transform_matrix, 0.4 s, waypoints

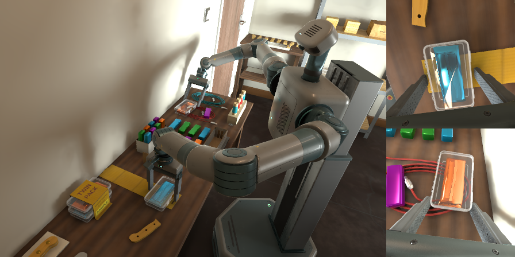R 446 -546 23, 31 49 -82, 84 -54 0, 88. L 602 195 26, 0 0 -100, 87 -49 0, 104. Camera 604 943 833, -10 -83 -56, -99 7 8
right matrix: 0.439 0.843 0.311 0.446 0.688 -0.538 0.487 -0.546 0.578 0.000 -0.816 0.023; gripper: 0.088
left matrix: 0.495 0.869 -0.003 0.602 0.869 -0.495 0.003 0.195 0.001 -0.004 -1.000 0.026; gripper: 0.104

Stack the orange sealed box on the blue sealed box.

right matrix: 0.439 0.843 0.311 0.445 0.688 -0.538 0.486 -0.547 0.577 0.000 -0.817 0.036; gripper: 0.085
left matrix: 0.495 0.869 -0.003 0.602 0.869 -0.495 0.004 0.195 0.002 -0.004 -1.000 0.038; gripper: 0.100
